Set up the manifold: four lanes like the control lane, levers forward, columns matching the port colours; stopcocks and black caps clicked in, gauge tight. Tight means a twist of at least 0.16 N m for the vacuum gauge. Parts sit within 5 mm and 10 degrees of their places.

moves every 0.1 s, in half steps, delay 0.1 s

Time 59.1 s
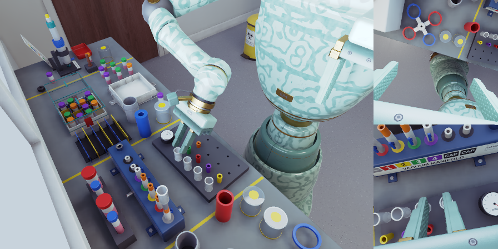C547 R492644362457584466438500578022e476582440 L556565307500600500436500577110e626526303

R555544564
R545546551e506530511
R531536531
R515516513
hold
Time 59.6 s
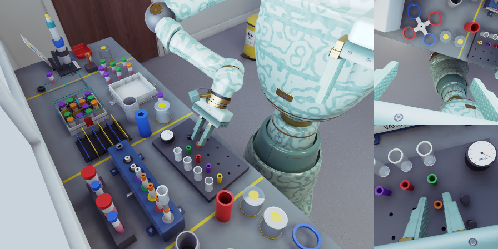C547 R502654373458584465436500577022e477588443 L556565307500600500436500577110e626526303

hold
hold
hold
R499498501
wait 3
R500518500
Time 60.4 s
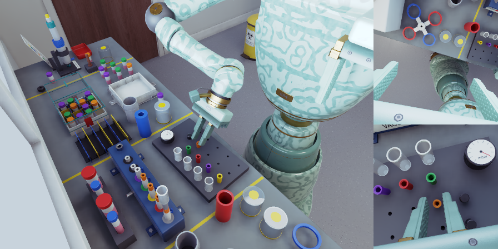C547 R502654373458584466436500577022e476588444 L556565307500600500436500577110e626526303

R500532500
R500524503
hold
hold
hold
R500500500500500500487
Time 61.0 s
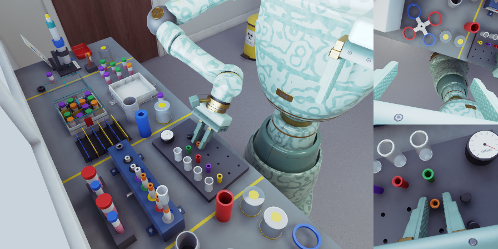C547 R502658373458584466436500577022e477591444 L556565307500600500436500577110e626526303

hold
hold
hold
R500488500
R500470500500500500496
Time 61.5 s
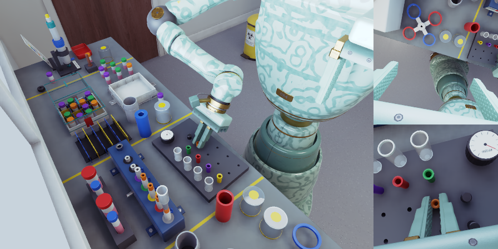C547 R502658373458584466436500577012e477590444 L556565307500600500436500577110e626526303

R494450494
R485434484e489454494
R465434470
R447448454500504500500
R434464444500506500500
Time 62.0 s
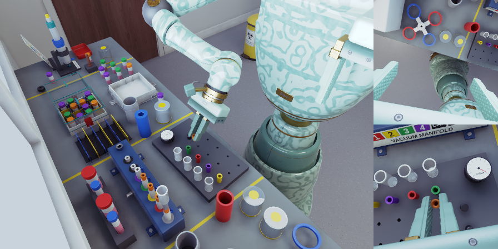C547 R496644368458584466437500577012e475580443 L556565307500600500436500577110e626526302

R430470440499504501500
R428472441499504501500
R428472441500504500500
R427474440500504500500
R427480440499504501500e512488466
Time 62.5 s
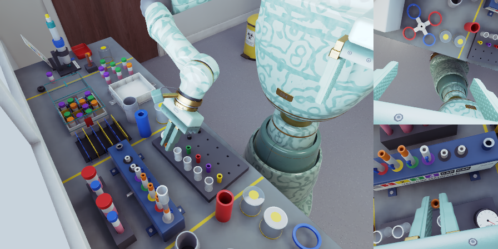C547 R476636352457585469441500580012e476576436 L556565307500600500436500577110e626526303

R433488446499504501500
R442498456
R461504471
R482502487
hold
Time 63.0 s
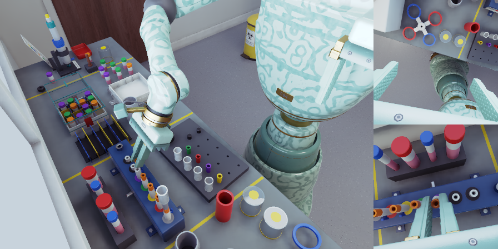C547 R462634341457585469442500582012e479576430 L556565307500600500436500577110e627525303

hold
hold
hold
R501506501499500499500
R500514500
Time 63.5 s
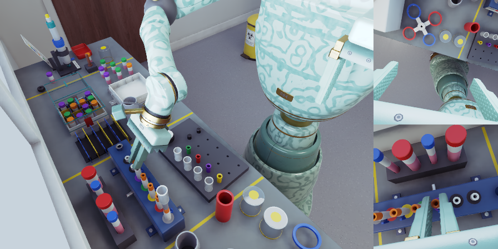C547 R462635340457584469442501582012e479577430 L556565307500600500436500577110e627525302

R500518500
R500520500
R500514500
hold
R501502501500500500500
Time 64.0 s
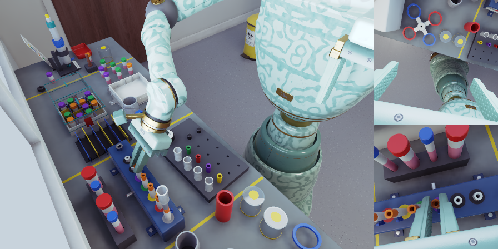C547 R462638340457584468442501582012e480579429 L556565307500600500436500577110e627525302

hold
hold
R501502501500500500510
hold
hold
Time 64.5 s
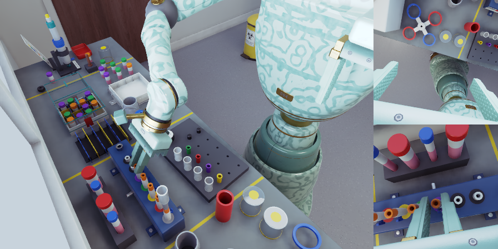C547 R462639340456584468442501582022e480579430 L556565307500600500436500577110e627526302

hold
R503494503
R521476513
R542462526
R568482535500496500500
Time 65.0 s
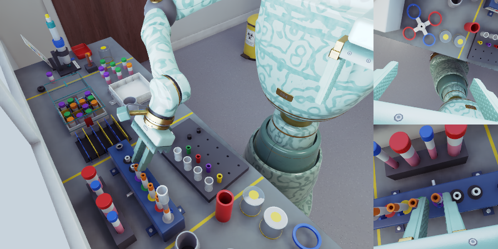C547 R465635342456584468442501582022e479578431 L556565307500600500436500577110e627525302

R587514540500494500500e493498515
R596532540501494501500
R596538540503494500500
R593542540503494500500
R587546540501494501500
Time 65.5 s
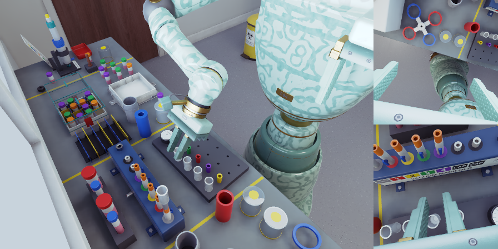C547 R488641352457584466438500579022e477579434 L556565307500600500436500577110e627526302

R570550535500496500500
R551550526
R527530516
R508510506
hold
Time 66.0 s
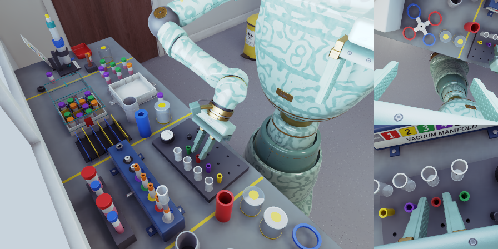C547 R502651359458584465436500577022e480587433 L556565307500600500436500577110e626526302

hold
R501514501
R501528501e504510496
R501522501
hold
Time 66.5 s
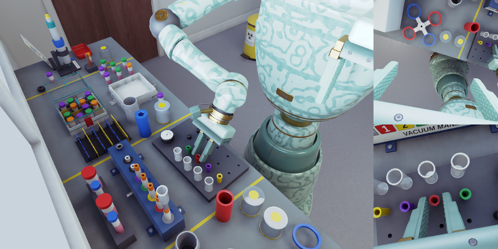C547 R502656359458584465436500577022e481589433 L556565307500600500436500577110e627526303

hold
hold
R500500500500500500488
hold
hold
hold
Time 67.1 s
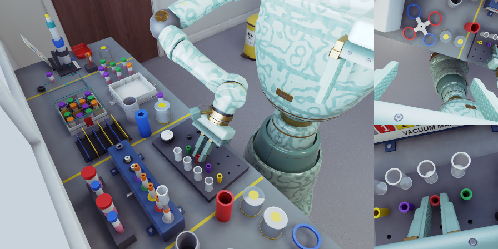C547 R502656359458584465436500577014e481589433 L556565307500600500436500577110e626526303

R501488501
R501470501500500500495
R499448496
R494428489
R486426474500502500500
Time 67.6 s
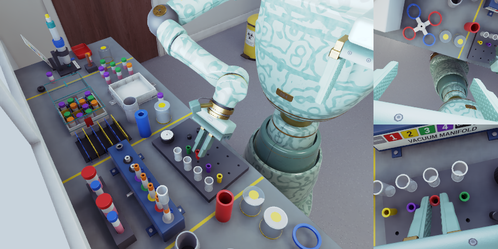C547 R502647358458584465436500577014e480586433 L556565307500600500436500577110e626526303

R474436450500504500500
R464450432500504500500
R461462423500504500500
R460468422499504501500
R458468420499504501500
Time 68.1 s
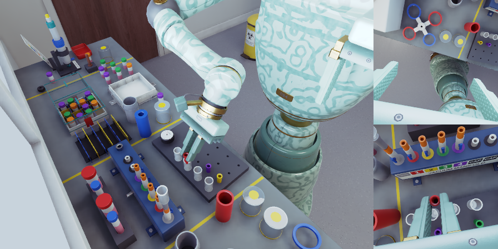C547 R492632340457584468439500580014e483576423 L556565307500600500436500577110e626526303

R457470419499504501500
R453476420497504500500
R453484432497504500500
R452496449499502501500
R464502469
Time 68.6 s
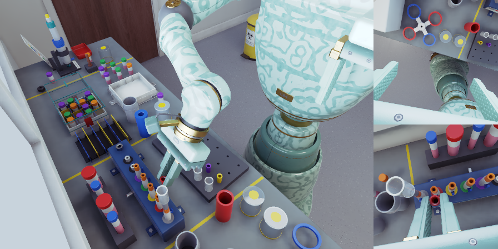C547 R481627322457585469442500582014e490575412 L556565307500600500436500577110e626526303

R482502487
hold
hold
hold
hold
R503508500501500499500e503496497
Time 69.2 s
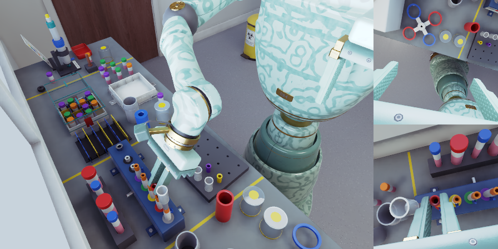C547 R478628319456584469442500582014e493576409 L556565307500600500436500577110e626526303

R504516501
R501518501503500500500
R501520501
R501512501
hold
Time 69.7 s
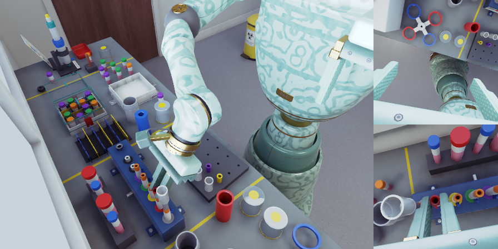C547 R478632319456585470442499582014e494577408 L556565307500600500436500577110e627526303

hold
hold
R500502500500500500510
R500502500500500500508
hold
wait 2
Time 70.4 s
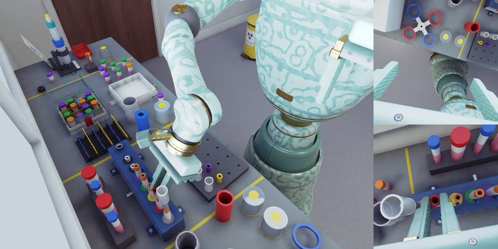C547 R478632319456585470442499582014e494577408 L556565307500600500436500577110e626526302

hold
R510490504
R524470516
R542472529500498500500
R559500537500496500500
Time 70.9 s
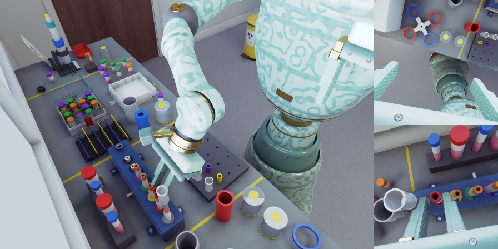C547 R481628321456585469442499581022e491575411 L556565307500600500436500577110e627526303

R569528542500496500500
R572542542500496500500
R572546542500496500500e496518510
R572548542500496500500e500520506
R569550542500496500500e506526503
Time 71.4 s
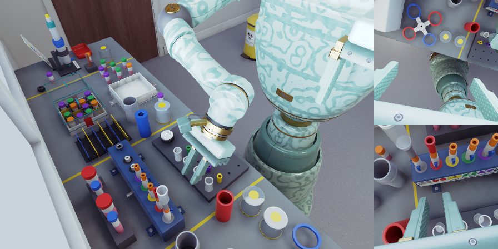C547 R498636331457584467439500579022e489579414 L556565307500600500436500577110e627526303

R568552540500496500500e508530500
R560550536500496500500e510530499
R546546530
R528532520
hold
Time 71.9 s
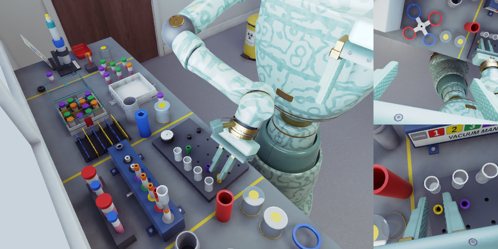C547 R514649341458584465436500577022e491586414 L556565307500600500436500577110e626526303

R503502503
hold
hold
R500514500
R501528501
R504522501
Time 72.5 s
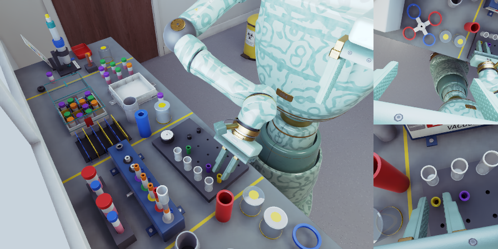C547 R516654342458584466436500577022e493590415 L556565307500600500436500577110e626526303

R501506501
hold
hold
R500498500500500497488
hold
